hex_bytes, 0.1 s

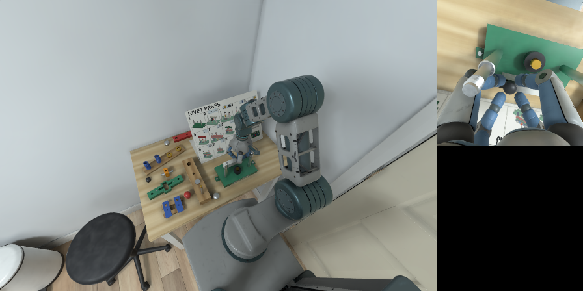R 107 725 495, 0 100 0, -100 0 8, 30, tips 0 -25 157, 25 0 157, 0 25 157, -25 0 157. Base. Head -28 52. Camera 795, 0 79 62, 100 0 0

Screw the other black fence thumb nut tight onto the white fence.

800800800800800800C68800800800800800800800800800800800800800800800800800
